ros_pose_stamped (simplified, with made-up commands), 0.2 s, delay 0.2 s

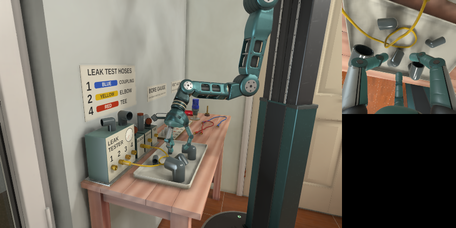R 424 11 885, 0 0 -100, -77 -64 0, 56, tips 0 -36 152, 31 18 152, -31 18 152. Base. Camera 648 741 1211, -26 -94 -24, -96 26 1
pose: {position: {x: 0.4236, y: 0.0113, z: 0.8854}, orientation: {x: 0.906, y: -0.423, z: -0.002, w: 0.001}}
gripper: {position: 0.0557}
thumb: {thumb_x: 0.0000, thumb_y: -0.0364, thumb_z: 0.1523}
index: {index_x: 0.0313, index_y: 0.0181, index_z: 0.1519}
middle: {middle_x: -0.0312, middle_y: 0.0180, middle_z: 0.1523}
base: {forward: 0.0000, left: 0.0000, turn_left: 0.000}

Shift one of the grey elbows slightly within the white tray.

pose: {position: {x: 0.4109, y: 0.0240, z: 0.8834}, orientation: {x: 0.876, y: -0.476, z: -0.068, w: 0.037}}
gripper: {position: 0.0558}
thumb: {thumb_x: 0.0000, thumb_y: -0.0365, thumb_z: 0.1523}
index: {index_x: 0.0315, index_y: 0.0179, index_z: 0.1519}
middle: {middle_x: -0.0313, middle_y: 0.0179, middle_z: 0.1523}
